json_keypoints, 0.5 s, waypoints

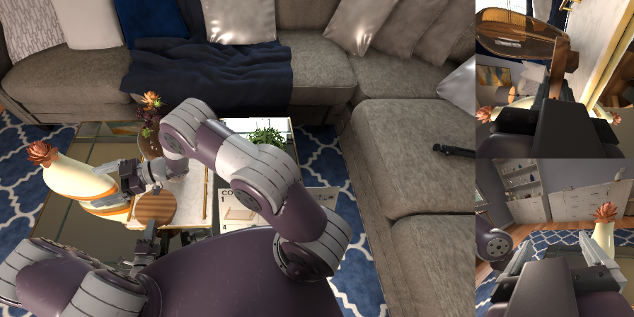R 389 273 394, 1 100 -4, 100 -1 1, 94. L 351 217 95, 95 -30 -10, -9 3 -100, 23. Base. Camera 8 -18 979, 51 -16 -84, -30 -95 0
{"right": {"points": [387.3, 152.7, 399.9, 331.8, 273.1, 394.0, 445.4, 271.9, 395.0]}, "left": {"points": [237.5, 253.7, 107.2, 349.2, 217.9, 74.2, 353.2, 216.5, 116.7]}, "base": [0.0, 0.0, 0.000]}

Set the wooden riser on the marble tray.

{"right": {"points": [387.3, 152.5, 399.9, 331.8, 273.0, 393.9, 445.4, 271.8, 395.1]}, "left": {"points": [239.8, 248.8, 90.4, 353.0, 214.6, 64.3, 355.6, 213.8, 97.1]}, "base": [0.1, -0.1, 0.000]}
